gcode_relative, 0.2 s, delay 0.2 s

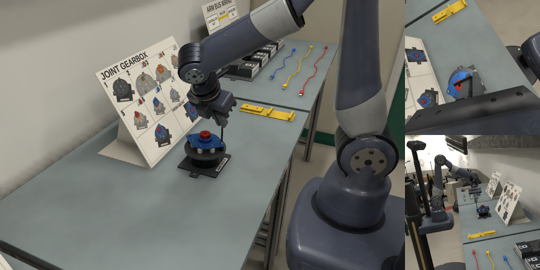R 406 -53 150, -10 -51 -85, -98 22 -1, 5. Base. Camera 114 700 584, 36 -78 -51, -91 -42 0

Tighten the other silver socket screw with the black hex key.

G91 G1 X0.6 Y0.3 Z8.8 A-0.2 B-0.1 C0.6 S0.0
